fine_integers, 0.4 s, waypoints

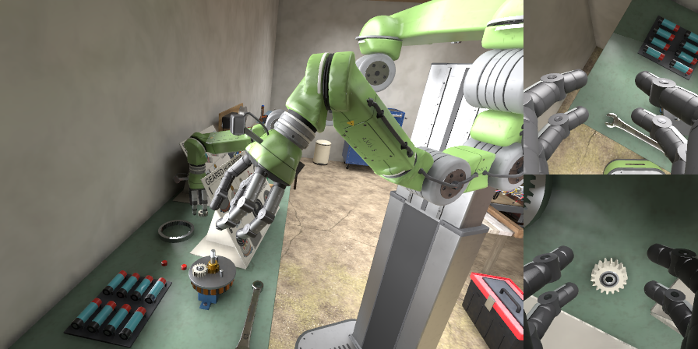R 602 -418 39, 0 0 -100, 4 -100 0, 61, tips 18 -39 146, 18 39 146, -18 39 146, -18 -39 146. L 619 198 348, 57 0 -82, 0 -100 0, 39, tips 19 28 146, 18 -28 147, -18 -28 147, -18 28 146. Base. Camera 705 559 564, -32 -87 -36, -94 32 8
60172,-41834,3865,31408,593,62,6138,1842,-3860,14640,1842,3878,14624,-1842,3887,14609,-1842,-3900,14631,61869,19844,34774,29969,16,9367,3949,1854,2776,14632,1842,-2772,14677,-1842,-2808,14656,-1842,2762,14615,0,0,0

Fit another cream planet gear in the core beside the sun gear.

60144,-41910,2128,31427,-366,14,4315,1842,-2760,14640,1842,2778,14624,-1842,2787,14609,-1842,-2800,14631,62071,19752,34675,29982,13,9344,3944,1854,2782,14629,1842,-2755,14678,-1842,-2804,14721,-1842,2793,14622,34,-12,0
